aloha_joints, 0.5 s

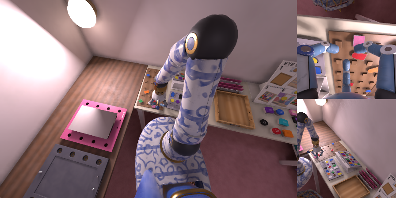R joints 6 21 17 140 -19 21 -18, 349 46 33, 0 -1 -100, 69 73 -1, 36, tips 0 -26 132, 23 13 132, -23 13 132. Torso joints 474. Base. Camera 6 145 720, 49 -4 -87, -9 -100 0
[0.101, 0.367, 0.294, 2.446, -0.338, 0.364, -0.321, 0.26, 0.000, -0.026, 0.132, 0.023, 0.013, 0.132, -0.023, 0.013, 0.132, 0.474, 0.000, 0.000, 0.000]

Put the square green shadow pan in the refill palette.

[-0.088, 0.478, 0.387, 2.254, -0.398, 0.473, -0.346, 0.26, 0.000, -0.025, 0.132, 0.023, 0.013, 0.132, -0.023, 0.012, 0.132, 0.474, 0.000, 0.000, 0.001]
